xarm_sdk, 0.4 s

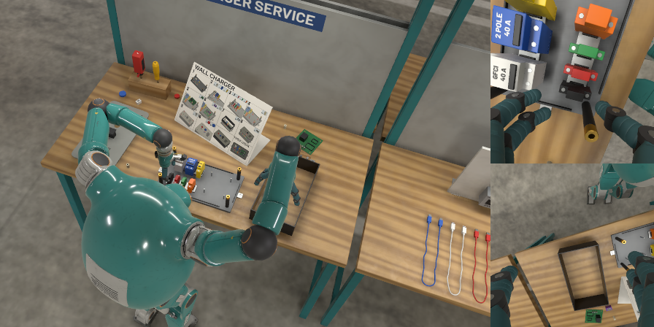R 286 -338 413, 0 0 -100, 0 100 0, 126, tips 0 -75 146, 12 74 147, -12 74 147. L 303 151 84, 6 -1 -100, -90 -44 -5, 58, tips 0 36 145, 12 -44 147, -12 -33 146. Base. Camera -531 -615 1737, 52 26 -81, 54 -84 8
right.set_servo_cartesian([286.2, -338.0, 413.3, -179.9, 0.1, -179.9])
right.set_gripper_position(850)
right.move_thumb(0.0, -74.9, 145.6)
right.move_index(11.5, 73.6, 146.7)
right.move_middle(-11.5, 73.6, 146.7)
left.set_servo_cartesian([302.5, 150.7, 84.4, -177.3, -1.7, -63.9])
left.set_gripper_position(388)
left.move_thumb(0.0, 36.0, 145.3)
left.move_index(11.5, -44.4, 146.7)
left.move_middle(-11.5, -32.8, 146.2)
base.move(0.0, 0.0, 0.0)

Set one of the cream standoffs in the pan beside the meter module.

right.set_servo_cartesian([286.4, -338.0, 413.2, -179.9, 0.1, -179.9])
left.set_servo_cartesian([302.4, 150.4, 94.5, -177.3, -1.7, -63.4])
left.set_gripper_position(270)
left.move_thumb(0.0, 24.2, 145.4)
left.move_index(11.5, -30.3, 146.6)
left.move_middle(-11.5, -21.9, 146.3)
base.move(-0.1, 0.0, 0.0)
